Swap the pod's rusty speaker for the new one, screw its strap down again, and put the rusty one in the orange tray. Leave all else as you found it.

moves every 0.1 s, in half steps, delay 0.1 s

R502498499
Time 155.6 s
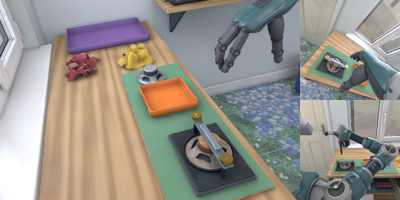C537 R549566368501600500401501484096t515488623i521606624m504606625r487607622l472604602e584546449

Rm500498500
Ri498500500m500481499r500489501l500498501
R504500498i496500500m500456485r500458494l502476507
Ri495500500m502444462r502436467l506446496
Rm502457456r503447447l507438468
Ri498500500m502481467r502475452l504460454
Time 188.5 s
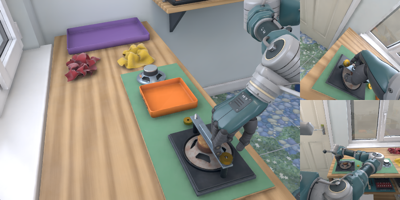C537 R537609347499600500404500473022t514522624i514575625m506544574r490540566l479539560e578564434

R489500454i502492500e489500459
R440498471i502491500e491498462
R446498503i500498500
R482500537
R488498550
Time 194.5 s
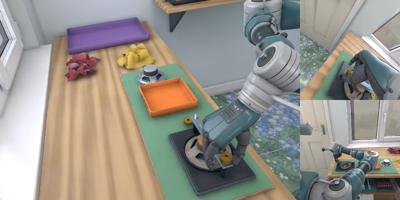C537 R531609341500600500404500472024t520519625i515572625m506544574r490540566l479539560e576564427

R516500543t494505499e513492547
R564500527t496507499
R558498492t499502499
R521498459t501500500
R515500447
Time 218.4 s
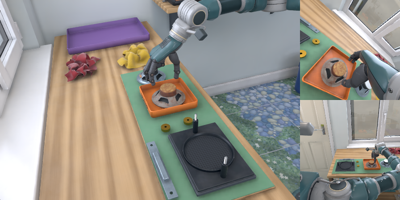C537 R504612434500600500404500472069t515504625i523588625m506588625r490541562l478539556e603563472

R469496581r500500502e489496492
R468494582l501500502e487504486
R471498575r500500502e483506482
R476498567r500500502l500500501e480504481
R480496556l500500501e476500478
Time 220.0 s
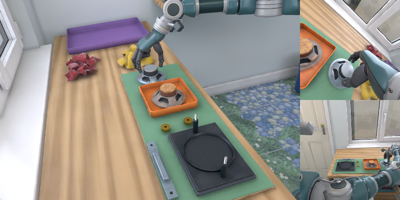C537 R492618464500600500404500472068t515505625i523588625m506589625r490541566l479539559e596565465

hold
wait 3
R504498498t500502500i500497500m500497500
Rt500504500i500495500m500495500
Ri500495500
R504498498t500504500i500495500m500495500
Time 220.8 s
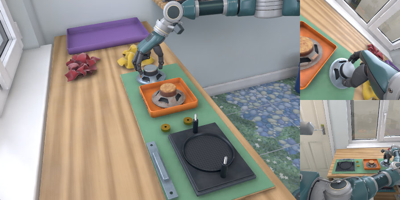C537 R492619463500600500404500472063t515507625i523585625m506585625r490541566l479539559e596566465

Rt500504500i500495500m501495500
Rt500504500i500495500m501495500
Rt500504500i500495500m500495500
Rt500504500i500495500m500495500
Rt500499500i501500500m500495500
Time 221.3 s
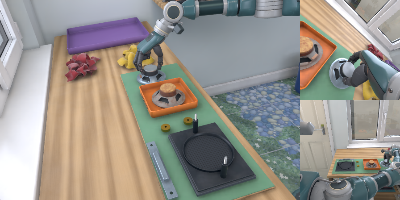C537 R492619463500600500404500472052t515512625i524578625m506579625r490541566l479539559e596566465

Rt501505500i500498500m500498500
Rt501517498i499493499m500494498r500500498l500500498
Rt502529495i499487498m499489497r500500497l501500497
R504494498t502530494i499486498m499487496
R503478496t502530493i499484497m499485496r500500497l501501497
R504458494r500500497
R507434488l500500498
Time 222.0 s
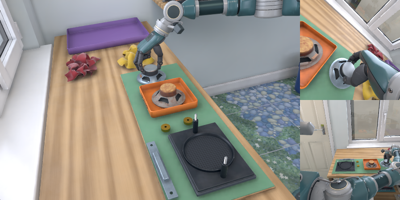C537 R492618464500600500404500472047t515515625i524577625m506577625r490540562l479540556e596565465

R511418477r500500497l500500498
R516412459
R522414443i498483497r500501497l500501498e513468514
R529422429e513470514
R531432421e511474510
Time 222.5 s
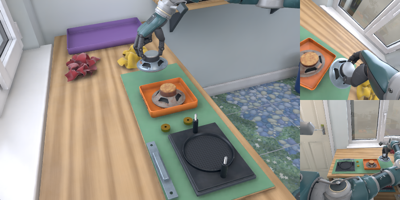C537 R495599456500600500404500472047t515515624i524577625m506577625r491541558l479540553e599558469

R534442413r499501499l500501498
R535452410500500500500
R538460407
R539466404m500485496r500501499
R537472401
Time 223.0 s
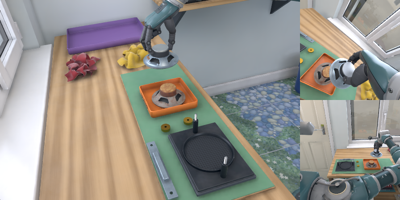C537 R503585433500600500404500473047t515514624i524577626m506576625r490542557l478542551e601553471

R537478401
R539484400e483492482
R539490400e479492479
R539496400e477494475
R539504400
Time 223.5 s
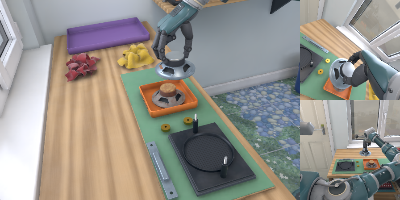C537 R513581407500600500404500472047t515514624i524577626m506576626r490543556l478542551e597551467

R539510400
R537514401t501530493
R539526404
R536536408
R532550414e471514458
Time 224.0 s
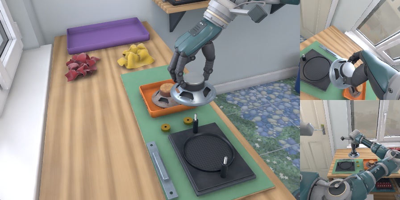C537 R522585381500600500404500472047t514514624i524577626m506576626r490543556l478542551e589552457

R530558422
R525564440
R519566456
R512562474
R507554488
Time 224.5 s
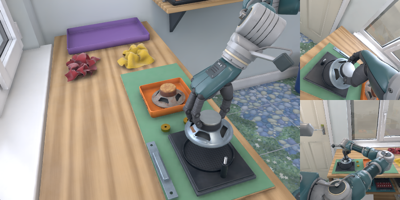C537 R529601363500600500404500472047t514514624i524576626m506576626r490543556l478542551e583558447

R505542496
R501528497
R501512497
hold
hold
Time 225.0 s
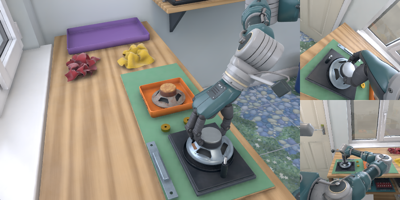C537 R529612362500600500404500472047t514514624i524576626m506576626r490543556l478542551e583564446

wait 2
R499498498
hold
R499500498
R502502499
R502504499
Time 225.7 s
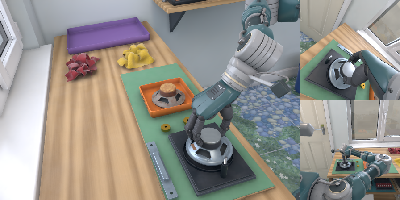C537 R529612361500600500404500472047t514514624i524576626m506576626r490543556l478542551e582564446

R504504498
R502504499
R502504499
R502504499
R504504498
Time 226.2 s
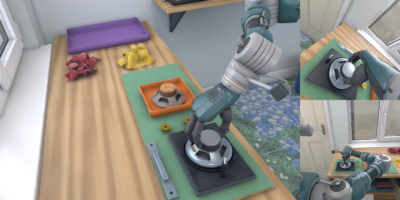C537 R529614361500600500404500472047t514514624i524576626m506576626r490543556l478542551e583565446

R504504498e501494502
R501504497e500496500
R501502497
R502502499
hold
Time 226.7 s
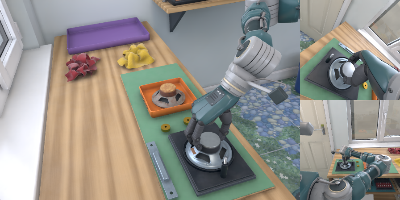C537 R529615361500600500404500472047t514514624i524576626m506576626r490543556l478542551e583565446

R502500499
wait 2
Rt501516498i499492499m500492498
Rt501500500i500499500m500499500
R502498499t500499500i500501500m500501500
R502494499t500499500i500502500m500502500
R502478499t500499500i500502500m500502500
R499462498t500498500i500503500m500503500
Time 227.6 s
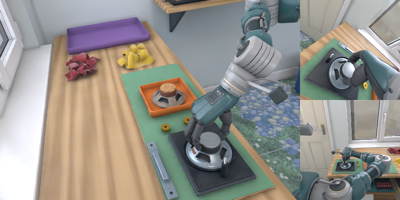C537 R529615361500600500404500472052t514511625i524578626m506578626r490543556l478542551e583565446

R486460493499500503500t500497500i500504500m500504500r500500503l500499503
R468468488t501499500r500499504
R443482483499500503500t501501500r500498507l501498506
R424494478498500505500l500499503
R414512476498500505500r500501504e481504449
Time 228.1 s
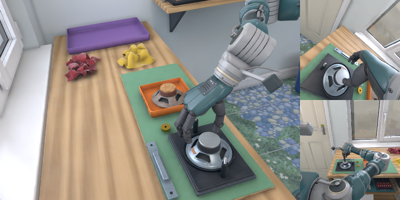C537 R521607360499600500404499472058t515510625i524582626m506582626r490541560l478540554e580562442

R414524476498500505500r500500502l500500502e480506443
R428536479499500507500r500500502
R446542483
R467542491500500504500r500499501l500500502
R484538494r500499501
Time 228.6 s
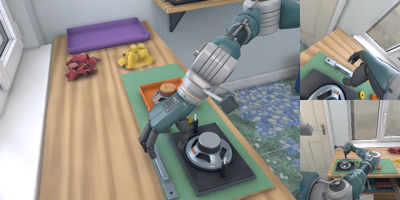C537 R501614354495600498404495472057t515511625i524582626m506582626r490541565l478540558e576565429

R496524497499500503500
Rl501500501
hold
R502500499
R502502499t500503500i500498500m500497500
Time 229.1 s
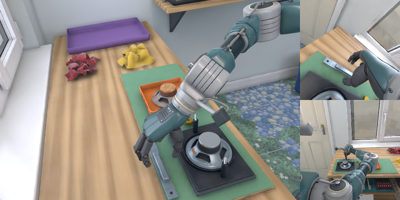C537 R498619354493600498404493472057t515511625i524582626m506582626r490540566l479539560e576567427

R497516499t500508500i500492500m500491500
R495528498500498500500t500512500i500488500m500487500
R496532497t500511500i500488500m500487500
R501524497t500510500i500494500m500494500
R504514498t500504500i500495500m500496500
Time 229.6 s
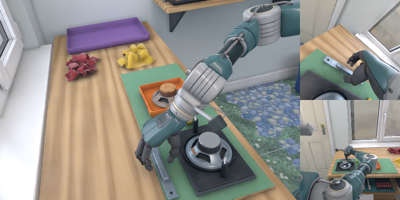C537 R497624354494600498404493471035t515521625i524572626m506570626r490540566l479539560e576570426

Rt500504500
Rt500505499i499495499m500496499l500500499
Rt501514496i499492498m500493497r500500497l500500497
Rt500503500i500496500m500497500r500501500l500499500
Rt500498501i501497501m500496501r500500501
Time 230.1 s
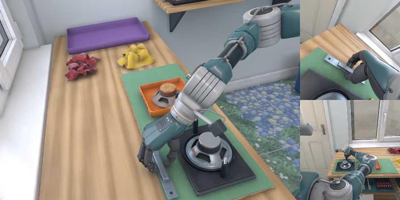C537 R497626354494600498404493471020t515529624i523564625m506564625r490540565l479540559e577571426

Ri501498501m500502501
Ri500495500l500500501
R502500499i500494500
Ri500494500
Ri500493500
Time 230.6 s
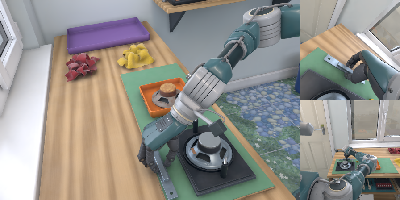C537 R497626354493600498404493471019t515528625i524559626m506564625r490540566l479539560e577571426

Rt500506499i499497499m500499500
Rt501513497i498495497m500496498r500501498l500501498
Rt501518495i497492496m500493497r500500497l501500497
R504498498t502517494i498491496m500493497
R504484500t502515495i498489496r500500497l501501497
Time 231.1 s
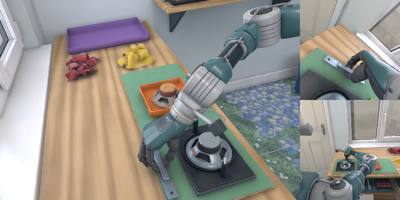C537 R497626354493600498404493471012t515532624i524557626m506561624r490540565l479539558e577571426

R510468502i498488496r500500497l501500497
R528452507m500496499r500500497e501472526
R549446510i498489496r500500497l500500498e504470538
R564440514
R574440516t504514496r500500497l500500498
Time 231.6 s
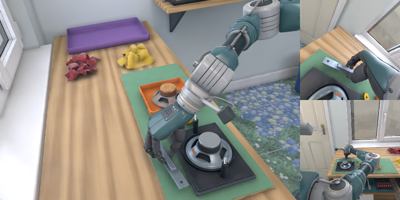C537 R503618355493600498404493471009t514533623i524556626m506559624r491540560l479539554e577566431

R577442517
R575448518500502500500m499495498r499501498l500501498
R567458515
R557470513
R546488509502500499500m500496498r500501499l500501499e509492520
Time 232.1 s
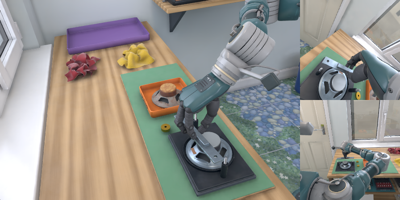C537 R521604360493600498404492472009t514533624i524556626m506559624r490540557l479540552e581562444

R534502506e508494516
R519506502
Rt504515495r500502499l500501500
hold
hold
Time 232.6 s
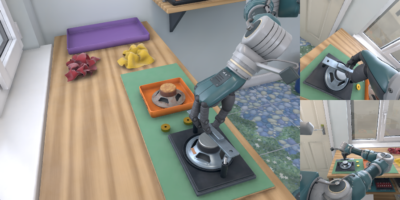C537 R528603361493600498404493472009t514533624i524556626m506559623r490542556l478542551e583560447

hold
hold
hold
R502500499
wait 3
R504498498500504500500
R504498498503510501500
R503498496505516502500
R503498496505518502500t505514495m500495497
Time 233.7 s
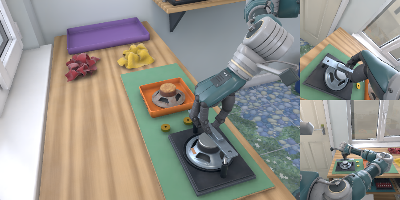C537 R529604362493600500403493477009t514533624i524556626m506559623r490543556l478542551e583560447

R503498496504514503500
R504502498
R504504498500502500500
R502506499
R501506497
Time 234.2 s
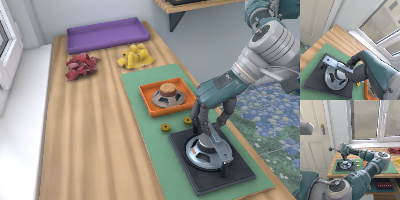C537 R529604361492600502401492485009t515533624i524556626m506558623r490543556l478542551e581561444

R502506499
R504506498
R504506498
R504510498
R502498499
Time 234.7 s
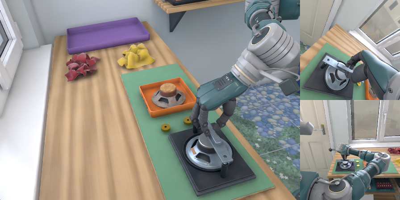C537 R529605361492600502401492485009t515533624i524556626m506558622r490543556l478542551e581561444

hold
hold
hold
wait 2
R504492498
R504486498
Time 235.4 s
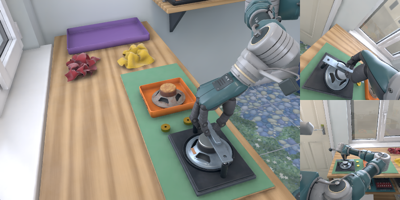C537 R529605361492600502401493485009t516533624i524556626m506558622r490543556l478542551e581561444

hold
hold
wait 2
R500498500500494500500
R498498501498488501500
R500500500498490501500
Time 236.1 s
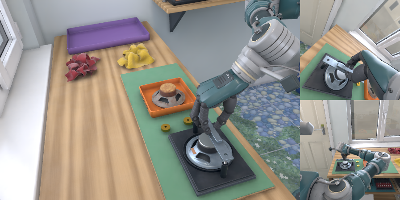C537 R529604361492600502402493483009t516533624i524556626m506558622r490543556l478542551e581561444

R502504499
R503506496
R502506499
R502504499t503514496m500496499
R502504499
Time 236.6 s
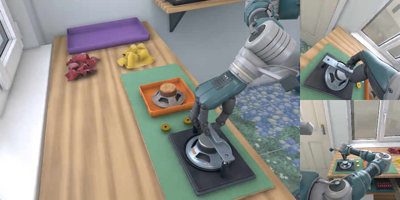C537 R528605361492600501403492479009t516533624i524556626m506558622r490543556l478542551e582562445

R501506497
R501506497
R502506499
R504504498
R504504498
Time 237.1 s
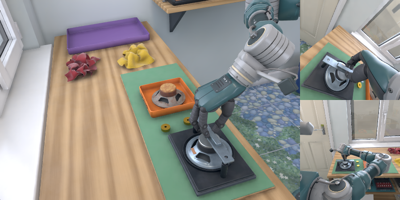C537 R528607361492600501403492479009t515532624i524556626m506558623r490543556l478542551e582563445

R502506499
R502506499
R502506499
R502504499
R502506499
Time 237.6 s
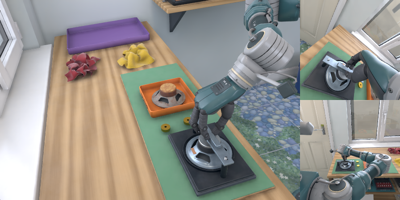C537 R528609361492600501403492479009t515532624i524556626m506558623r490543556l478542551e582564445

R502506499
R502506499
R502504499
R502504499
hold
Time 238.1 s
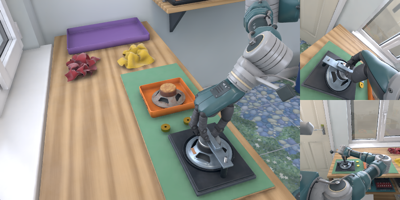C537 R528610361492600501403492479009t515533624i524556626m506558623r490543556l478542551e582564445

hold
Rt501507498i499495498m500498499
Rt500500501i500499500m500499500
R504502498t500499500i500501500m500501500
R504498498t500498500i500502500m500502500
R504490498t500498500i500502500m500503500
R502482499t500497500i500503500m500503500
R502476499500500500500t500492500i499512500m500509501r500499504l501498502
R502476499t500487500i499517499m500515501l500499503
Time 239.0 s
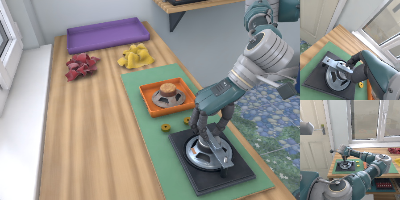C537 R528609361492600501403492479015t515530624i525559626m507561623r490543556l478542551e582564445

R503484496t500483500i499520499m500519501r500498507l501498505
Rt500481500i500519499m500520501l500499503
Rt500485500i500515500m500516501r500500503
Rt500492500m500509501r500500502l501499503
Rt500497500r500500502l501499503
